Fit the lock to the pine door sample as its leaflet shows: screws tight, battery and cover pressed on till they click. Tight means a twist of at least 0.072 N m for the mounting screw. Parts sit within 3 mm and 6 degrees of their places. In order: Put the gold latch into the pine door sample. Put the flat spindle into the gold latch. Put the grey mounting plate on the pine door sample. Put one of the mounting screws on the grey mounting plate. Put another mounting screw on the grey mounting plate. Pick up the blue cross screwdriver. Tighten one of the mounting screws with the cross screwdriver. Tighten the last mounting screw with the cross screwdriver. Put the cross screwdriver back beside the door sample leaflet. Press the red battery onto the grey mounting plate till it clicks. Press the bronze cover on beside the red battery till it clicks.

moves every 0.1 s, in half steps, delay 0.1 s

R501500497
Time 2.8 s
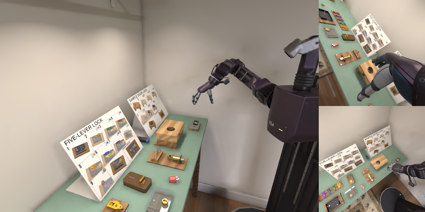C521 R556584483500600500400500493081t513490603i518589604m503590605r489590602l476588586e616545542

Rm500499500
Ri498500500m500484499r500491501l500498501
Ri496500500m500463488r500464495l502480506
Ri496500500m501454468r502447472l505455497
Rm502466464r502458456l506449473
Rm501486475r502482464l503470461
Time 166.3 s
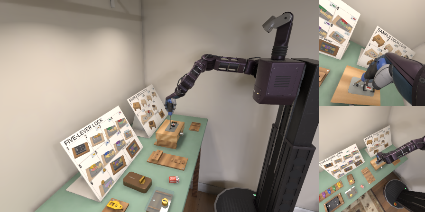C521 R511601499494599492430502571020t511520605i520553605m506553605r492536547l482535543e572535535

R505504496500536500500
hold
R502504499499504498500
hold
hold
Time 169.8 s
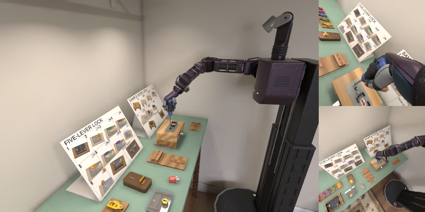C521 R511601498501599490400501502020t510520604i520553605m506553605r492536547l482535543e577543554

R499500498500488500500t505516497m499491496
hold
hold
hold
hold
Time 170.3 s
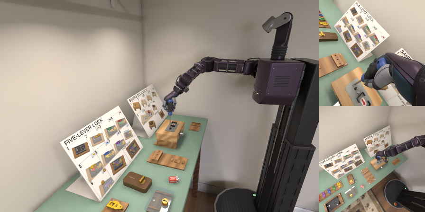C521 R511601498501599489400501496020t512520605i520553605m505552605r492536547l482535543e577543554

R503500497500510500500
R504500498500516500500t502517496
R503500497500520500500
R503500497500518500500
R503500497500514500500
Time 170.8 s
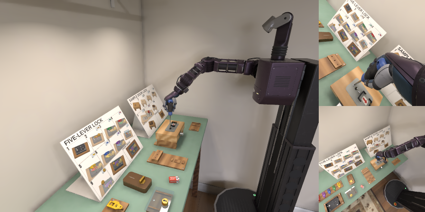C521 R511601498500599489400500508020t510520604i520553605m505553605r492536547l482535543e577543553

R501498497500494500500
Rt505517496
hold
hold
hold
R503500497500504500500
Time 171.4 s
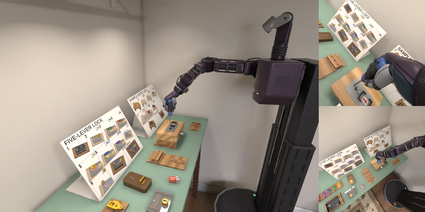C521 R511601498500599489400501505020t511520604i520553605m505553605r492536547l482535543e577543553

R503500497500508500500
R503500497500510500500
R503500497500510500500
R501498497500498500500
hold
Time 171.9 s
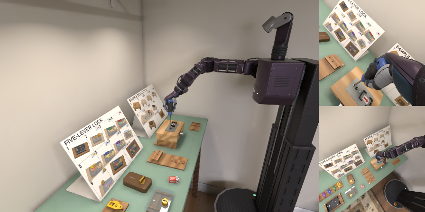C521 R511601498499599489400500510020t510520604i520553605m505553605r492536547l482535543e577544553

Rt506517495
R503498497500502500500
hold
hold
R501498497500494500500
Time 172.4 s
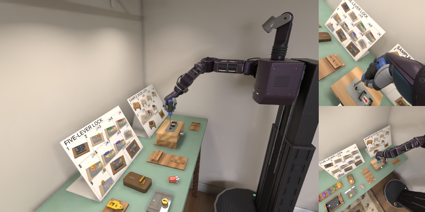C521 R511601498500599489400501509020t511520604i520553605m505553605r492536547l482535543e577544553

R501494497500486500500
R503480501500480500500
R503466503500476500500
R507470506500470500500
R508486508500464500500
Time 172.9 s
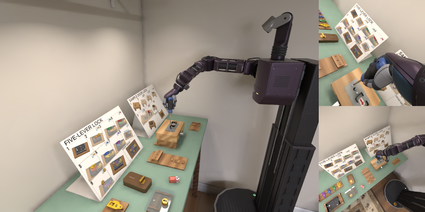C521 R511596499502599490401501489020t513519604i520553605m505552605r492536547l482535543e578542557

R505494511500462500500t502517496m500493497
R505498511500460500500
R507498512500460500500e510504518
R508498509501458502500
R507498510501460502500
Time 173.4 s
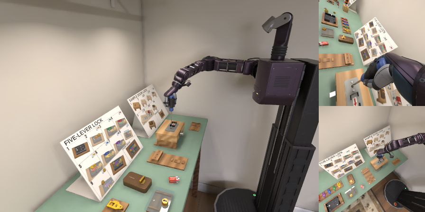C521 R513595502505599491411500455020t513519604i520553605m505552605r492536547l482535543e581543561

R507500510500458500500t501518496
R507502510500460500500
R506502508500462500500
R505504507502466499500
R503506503502472499500
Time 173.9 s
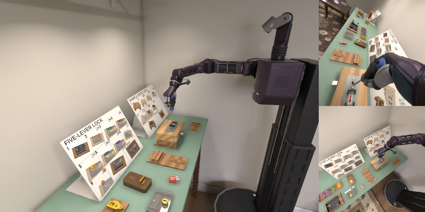C521 R514596506508599493431500427020t512520605i520553605m505552605r492536547l482535543e581549562

R504508498500480500500
R503504497501486502500
R501502497501492502500
hold
hold
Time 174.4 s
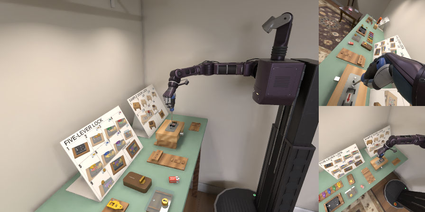C521 R514598506508600494440500420020t512520605i520553605m505552605r492536547l482535543e580551560

hold
hold
Rt501517495
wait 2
R502502499
R502508499
R502514499502508499500
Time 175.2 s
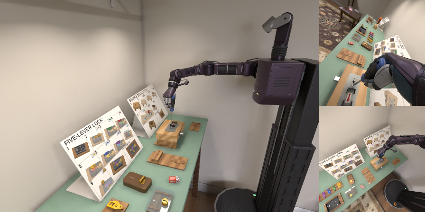C521 R514598506508600494440500420020t512520604i520553605m505552605r492536547l482535543e580552560

R502516499502524499500
R503510501500550500500e509474520
R503506503500574500500
R504508500499584498500e506468513
R504508500499588498500
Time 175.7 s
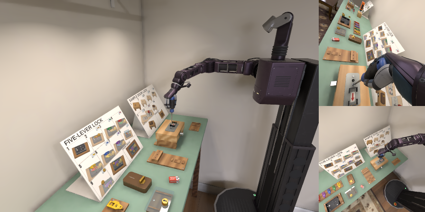C521 R514600506505599491410501456020t512520604i520553605m505552605r492536547l482535543e582545564

R504508500502592499500
R506508498502598499500
R506508498502612499500e468494442
R505508496501622497500e459466411
R507508495501626497500e458442383
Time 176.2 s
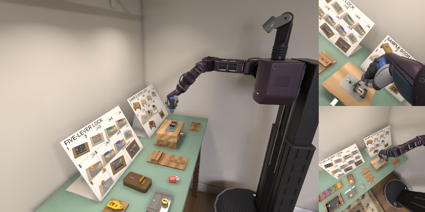C521 R514600507496599490411501546020t512520604i520553605m505553605r492536547l482535543e577541553

R505502496502598499500e471448397
R503492497504540498500
R502488499502478499500
R501492502500422500500e522482562
R501496502499388498500e531488582
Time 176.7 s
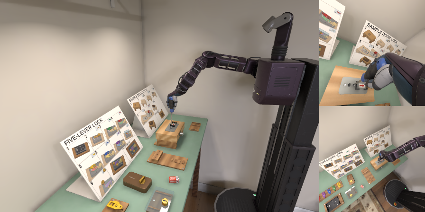C521 R514599506495600492420501560020t512520604i520553605m505553605r492536547l482535543e575532546

R500496500499376498500t500516496
R498498496498382501500e529510566
R498498496498402501500
R498498494498414501500
R499496494498422501500
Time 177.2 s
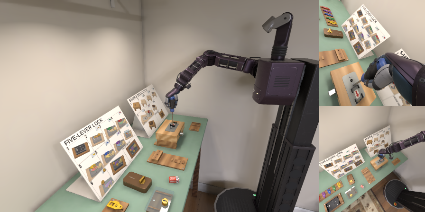C521 R514599506505600492405502470020t511520604i520553605m505552605r492536547l482535543e581534561

R499496494498422501500e502564514
R500498496498422501500
R501502497498428501500
R501508497499462503500e493558488
R503514497501506502500
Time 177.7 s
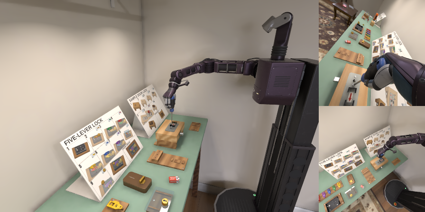C521 R514599506508599494437501422020t511520604i520553605m505552605r492536547l482535543e580550560

R503510501503546501500
R503508503502570499500
R503508501500582500500e504454509
R504506500500586500500
R506506499502588499500
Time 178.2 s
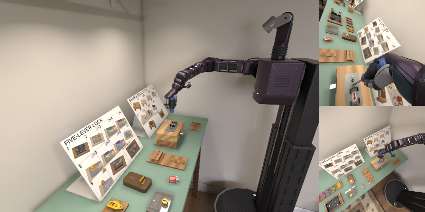C521 R514600506504599490405501469020t511520604i520553605m505552605r492536547l482535543e582543563

R506506499502594499500
R506506499502608499500e474490450
R506506498502618499500e465464419
R507506495502624499500e459444385
R505502496504610498500e470452389
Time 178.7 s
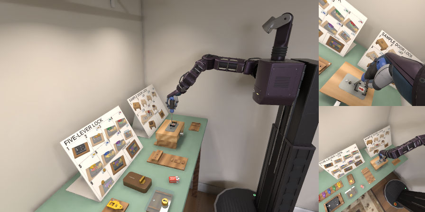C521 R514600507495599490421502561020t511520604i520553605m505553605r492536547l482535543e575535548

R503496497504554498500
R502490499502490499500
R502490504500430500500t502516496i498488496m500491496
R501492502498394501500e531484582
R500496500499380498500e533496582
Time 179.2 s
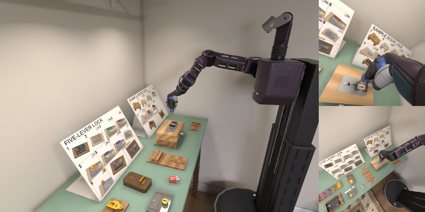C521 R514599507497600491411501545020t511520604i520553605m506552605r492536547l482535543e577531550

R498498496500382500500
R498498496498396501500e524508551
R498498496498414501500
R498496496498422501500
R498496494498424501500
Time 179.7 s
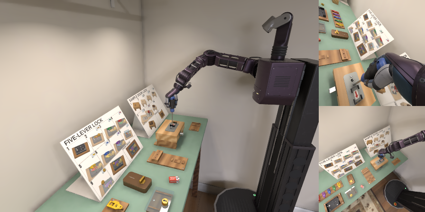C521 R514599506506600492408502460020t512520604i520553605m506552605r492536547l482535543e581535561

R498496496499422503500e498584510
R500498496499422503500e492594492
R502502499498444501500
R503500497498472501500
hold
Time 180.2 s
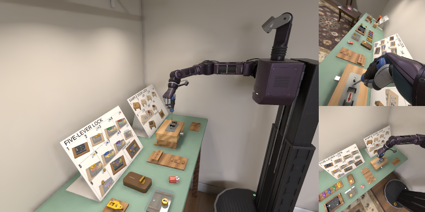C521 R514599506509599494441500420020t512520604i520553605m506552605r492536547l482535543e580550560

hold
R502506499502512504500
R500514500501528506500
R503510501501550506500
R504506500499568503500m500494497
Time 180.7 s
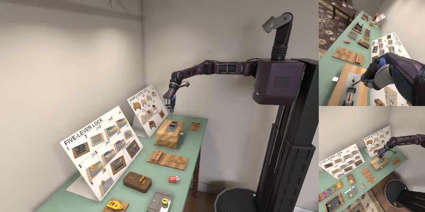C521 R514600506504600493427499432020t512519604i520553605m506552605r492536547l482535543e582548563

R504506498500580500500e508482514
R504506498500588500500
R502506499501594502500
R502506499503602501500
R504506498502614499500e467488438
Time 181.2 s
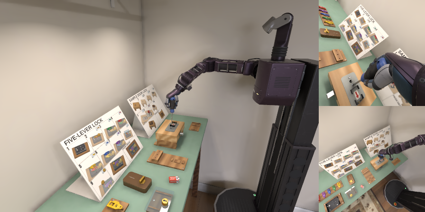C521 R514600507498600491400498505020t512520604i520552605m506552605r492536547l482535543e581545561

R505506496502622499500e456456403
R505506496502624499500e457430375
R503502497504600500500e473428381
R502492499504542500500e491446434
R501488502502478499500e509456501
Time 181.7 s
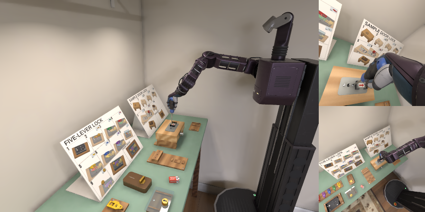C521 R514600506492600497437498578020t512520604i520553605m506552605r492536547l482535543e574531538

R500490504499422498500e521480563
R501494502500388500500e529506597
R500496500500376500500
R499498498500384500500e531506572
R498498496498404501500
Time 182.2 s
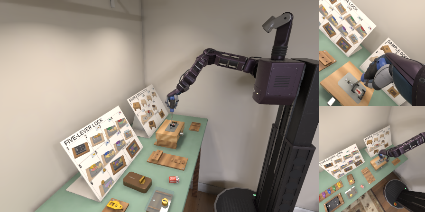C521 R514599507499600493400499501020t512520604i520553605m506552605r492536547l482535543e580530557

R499496494498420501500
R499496494498428501500
R498496496499430503500
R497498497499428503500e502582519
R498498496500428500500
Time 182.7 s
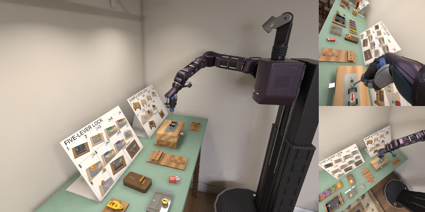C521 R514599506503600493421498438020t512520604i520553605m506552605r492536547l482535543e582540563

R501504497498446501500
R502510495498482501500e502542499
R505514496501524502500e507514512
R504510500503556501500
R503512501502574499500
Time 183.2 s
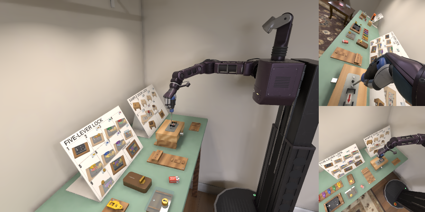C521 R514599506503600493423498436020t512520604i520553605m506552604r492536547l482535543e582546564

R504512500501582497500e501478502
R504512500502590499500e498500496
R504510500502596499500e486506478
R504512498500610500500e473500453
R505512496502620499500e462478423
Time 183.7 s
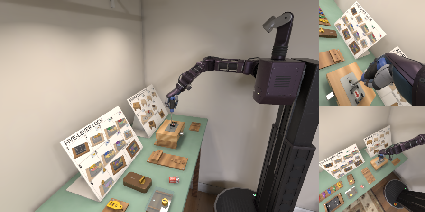C521 R514600507497600492401498513020t512520604i520553605m506553605r492536547l482535543e580543560

R507512495502624499500e457448390
R505510496504622498500e465438374
R504504498503578501500e479460411
R501496497503516501500
R499494503500452500500e513478536
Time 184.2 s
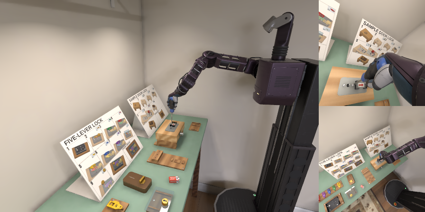C521 R515599506492600497436498577020t512520604i520553605m506553605r492536547l482535543e574532539

R497494503499406498500
R499494503500382500500
R500496500498376501500e535500585
R501498497498392501500
R498496496499410503500
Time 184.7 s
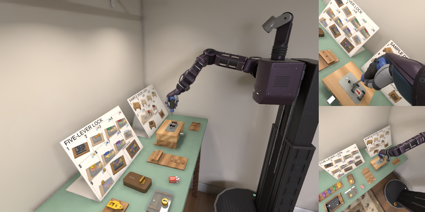C521 R514599507500600492400499494020t512520604i520553605m506553605r492536547l482535543e580531558

R498498496498424501500
R498496496498428501500t503517496
R498496494499428503500e502568521
R500498496499426503500e499592513
R502500499500428500500
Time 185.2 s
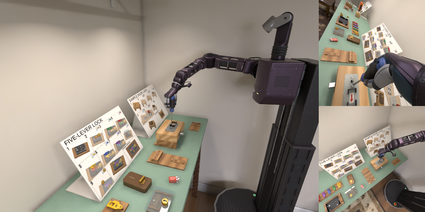C521 R514599506504600493425498434021t513520604i520553605m506552604r492536547l482535543e582543563

R502506499498462501500
R502512495499502503500
R503512497503540501500
R504510500502564499500
R503510501500576500500
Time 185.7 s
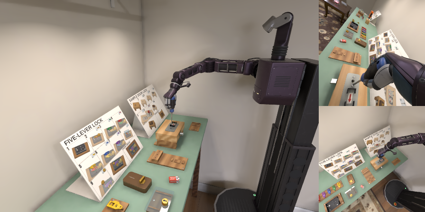C521 R514600506503600492420498440020t513519605i520552605m506552604r492536547l482535543e582543563

R504510500502580499500t501518495i498490496m499494498
R504506498502580499500
R504506498501582502500
R504506498501596502500
R504506498503612501500e465498430
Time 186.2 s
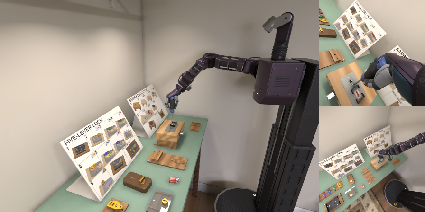C521 R514600507498600491401499511020t513520604i520553605m506552605r492536547l482535543e580538559

R505506496502624499500e460466393
R505506496504622500500t500517495i498489496e466444366
R503498497505580502500e482454399
R502490499503524501500
R500490504502458499500
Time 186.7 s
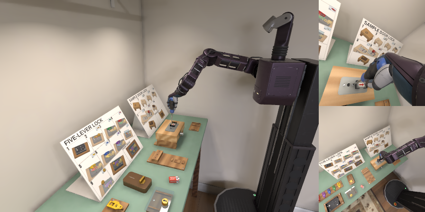C521 R515600506493600496437498578020t512520604i520553605m506552605r492536547l482535543e574529537

R498492505500408500500e522504586
R499496503500382500500e531516607
R499496498500376500500
R498496496499390503500e529508566
R499498494498408501500
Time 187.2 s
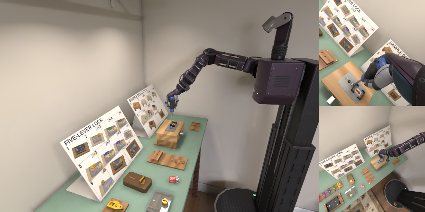C521 R514599507499600493400499496020t512520604i520553605m506552605r492536547l482535543e580530557

R500496496498422501500
R498496496498428501500
R498496496499428503500e504568524
R498498496499426503500e501596517
R501500497498428501500e494596496
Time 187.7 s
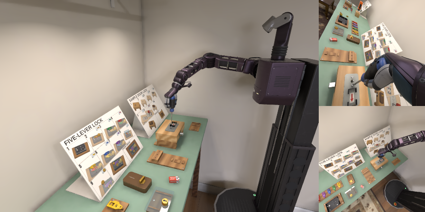C521 R514599506504600493424498435020t512520604i520553605m506552605r492536547l482535543e582543563

R501500497498448501500
hold
hold
hold
R502506499503510497500
